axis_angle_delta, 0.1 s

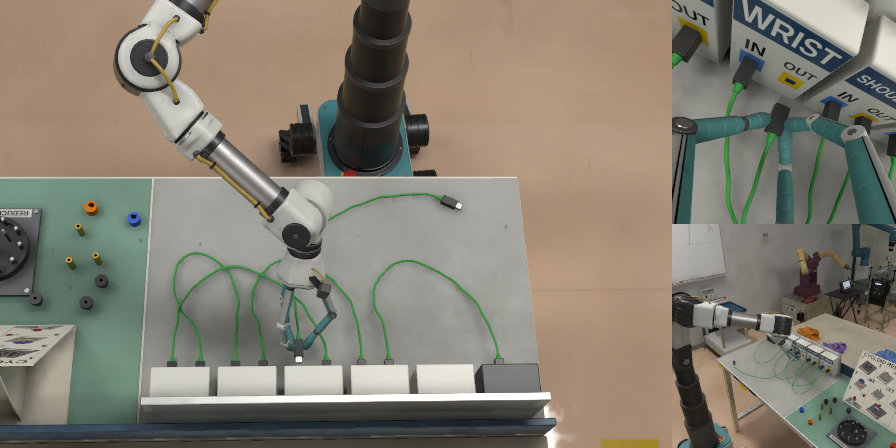R 657 -248 60, 57 -14 -81, -18 -98 4, 6, tips 0 -21 197, 4 2 200, -2 2 198. Base. Camera 1172 -298 1753, -40 8 -91, 11 99 4

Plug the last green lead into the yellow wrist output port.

position: 1.8 -0.1 -0.8; rotation: 0.02 0.10 0.99 1.1; gripper: 4.7; thumb: 0.0 2.6 -0.9; index: -3.7 -2.1 -2.3; middle: 3.3 -2.1 -2.1
base: 0.0 0.0 0.0
